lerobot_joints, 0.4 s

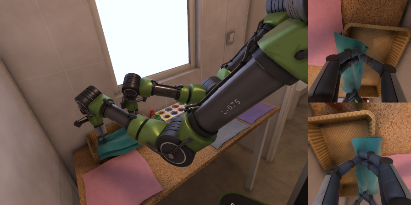R joints -33 34 75 -34 -86 -125, 634 62 97, 1 0 -100, -90 44 -1, 0, tips 0 -4 141, 12 6 144, -12 6 144. L joints 2 31 80 18 -74 152, 707 211 97, 1 0 -100, 90 -44 1, 0, tips 0 9 141, 12 -6 144, -12 -7 144. Torso joints 595. Base. Camera 171 510 517, 52 -72 -45, -84 -52 -13
{"right_j1.pos": -32.9, "right_j2.pos": 34.0, "right_j3.pos": 74.9, "right_j4.pos": -33.9, "right_j5.pos": -85.7, "right_j6.pos": -125.2, "right_grip.pos": 0, "right_thumb_x.pos": 0.0, "right_thumb_y.pos": -4.2, "right_thumb_z.pos": 140.8, "right_index_x.pos": 11.5, "right_index_y.pos": 6.4, "right_index_z.pos": 144.2, "right_middle_x.pos": -11.5, "right_middle_y.pos": 6.3, "right_middle_z.pos": 144.2, "left_j1.pos": 2.1, "left_j2.pos": 30.9, "left_j3.pos": 80.0, "left_j4.pos": 18.5, "left_j5.pos": -74.4, "left_j6.pos": 152.4, "left_grip.pos": 0, "left_thumb_x.pos": 0.0, "left_thumb_y.pos": 8.7, "left_thumb_z.pos": 140.8, "left_index_x.pos": 11.5, "left_index_y.pos": -6.5, "left_index_z.pos": 143.7, "left_middle_x.pos": -11.5, "left_middle_y.pos": -7.3, "left_middle_z.pos": 144.0, "t1.pos": 595.0, "forward.pos": 0.0, "left.pos": 0.0, "turn_left.pos": 0.0}

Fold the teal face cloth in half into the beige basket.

{"right_j1.pos": -31.5, "right_j2.pos": 34.5, "right_j3.pos": 69.3, "right_j4.pos": -34.9, "right_j5.pos": -80.1, "right_j6.pos": -123.3, "right_grip.pos": 0, "right_thumb_x.pos": 0.0, "right_thumb_y.pos": 12.0, "right_thumb_z.pos": 131.6, "right_index_x.pos": 11.5, "right_index_y.pos": -8.1, "right_index_z.pos": 136.9, "right_middle_x.pos": -11.5, "right_middle_y.pos": -9.2, "right_middle_z.pos": 136.3, "left_j1.pos": 1.3, "left_j2.pos": 32.4, "left_j3.pos": 72.9, "left_j4.pos": 19.5, "left_j5.pos": -67.7, "left_j6.pos": 151.0, "left_grip.pos": 0, "left_thumb_x.pos": 0.0, "left_thumb_y.pos": -8.2, "left_thumb_z.pos": 131.8, "left_index_x.pos": 11.5, "left_index_y.pos": 8.0, "left_index_z.pos": 136.6, "left_middle_x.pos": -11.5, "left_middle_y.pos": 7.3, "left_middle_z.pos": 136.7, "t1.pos": 595.0, "forward.pos": 0.0, "left.pos": 0.0, "turn_left.pos": 0.0}
